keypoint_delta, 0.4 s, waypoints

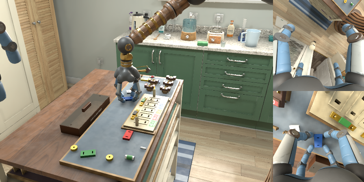R -57 627 1132, 0 100 0, -59 0 -81, 57, tips 0 -38 179, 39 0 179, 0 38 179, -39 0 179. L -296 154 354, 0 100 0, 49 0 87, 195, tips 0 110 179, 110 0 179, 0 -110 179, -110 0 179. Base. Camera 664, -1 46 89, 100 2 0

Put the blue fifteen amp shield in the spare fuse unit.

R500500500494499493506499508t500506500i495500500m500496500r504500500 L500500500500500500500500500 B500500500
